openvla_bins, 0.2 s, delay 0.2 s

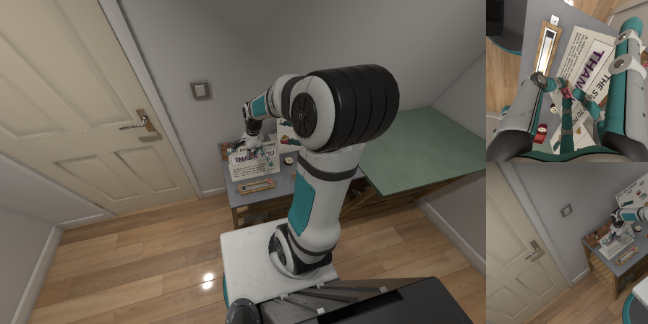R 41 -37 800, 0 60 80, 31 -76 57, 21, tips 0 -19 146, 106 -34 136, 11 14 146, -11 15 147, -106 -35 135. Base. Camera 818, 0 -60 -80

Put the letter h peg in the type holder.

139 147 126 128 175 190 29 128 128 128 128 128 128 128 128 128 128 128 128 128 128 128 128 128 128
